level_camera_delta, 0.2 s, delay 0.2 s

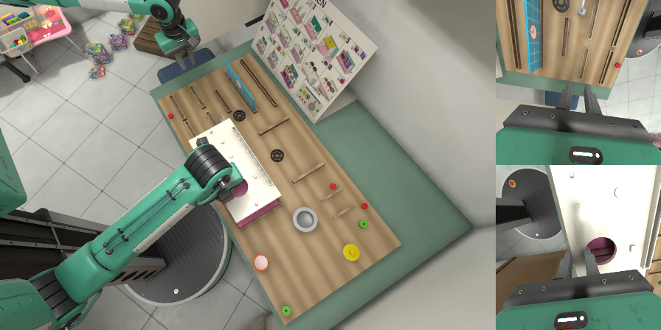R -101 683 175, 0 100 0, 86 0 52, 22. L -224 644 588, 0 100 0, -85 0 -52, 23. Base. Camera 1620, -5 93 35, 100 6 0

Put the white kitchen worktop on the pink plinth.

R500501500500500500514 B500500500
